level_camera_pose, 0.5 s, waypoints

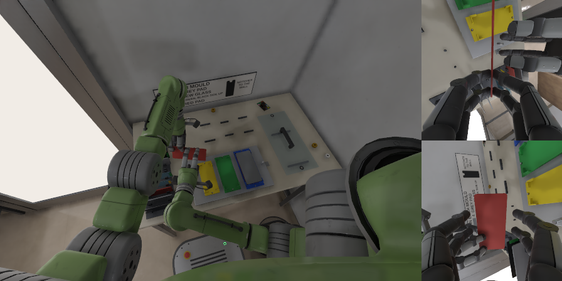R -73 679 336, 9 38 92, -5 93 -37, 75, tips 18 -46 147, 18 45 147, -18 45 147, -18 -45 146. L -135 664 380, -4 94 -35, -8 -35 -93, 0, tips 18 6 145, 18 -6 146, -18 -6 145, -18 6 146. Base. Head -15 58. Camera 828, 0 85 53, 100 0 0
R482670334509538592495593463075t500500500i500500500m500500500r500500500 L466666345496594465492465407000t500500500i500500500m500500500r500500500 B500500500 E500500

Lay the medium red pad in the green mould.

R481670334509536593497593464076i500501500r500499500 L467666345497593464492464407000t500472481i500539470m500539470r500460469
